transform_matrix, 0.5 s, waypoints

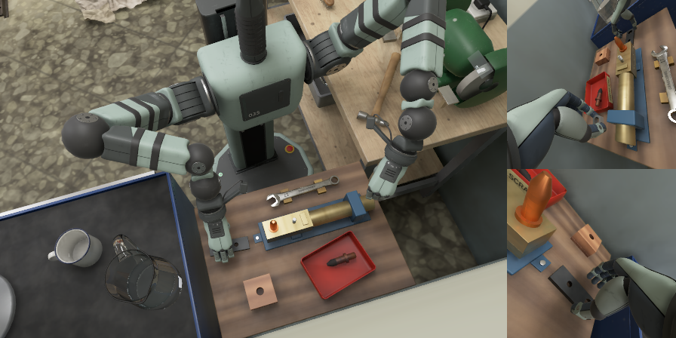R 435 -232 39, 0 -1 -100, 99 -17 0, 47, tips 12 9 105, 18 69 105, 3 69 106, -10 70 102. L 471 137 139, -1 0 -100, -65 76 0, 5, tips 13 -27 105, 13 -51 105, 6 -38 52, -8 -36 47. Base. Camera 664 -186 937, -40 9 -91, 35 93 -6
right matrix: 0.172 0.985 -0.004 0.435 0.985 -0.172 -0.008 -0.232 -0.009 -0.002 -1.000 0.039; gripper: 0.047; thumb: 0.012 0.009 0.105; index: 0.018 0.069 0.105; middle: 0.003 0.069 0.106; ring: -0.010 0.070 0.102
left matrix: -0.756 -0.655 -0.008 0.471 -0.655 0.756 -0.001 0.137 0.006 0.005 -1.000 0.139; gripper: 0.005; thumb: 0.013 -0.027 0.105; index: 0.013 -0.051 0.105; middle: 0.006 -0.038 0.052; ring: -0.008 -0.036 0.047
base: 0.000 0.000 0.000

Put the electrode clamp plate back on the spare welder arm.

right matrix: 0.181 0.983 -0.004 0.437 0.983 -0.182 -0.007 -0.230 -0.008 -0.003 -1.000 0.013; gripper: 0.048
left matrix: -0.756 -0.655 -0.007 0.471 -0.655 0.756 0.000 0.137 0.006 0.005 -1.000 0.139; gripper: 0.000; thumb: 0.015 -0.038 0.102; index: 0.015 -0.040 0.101
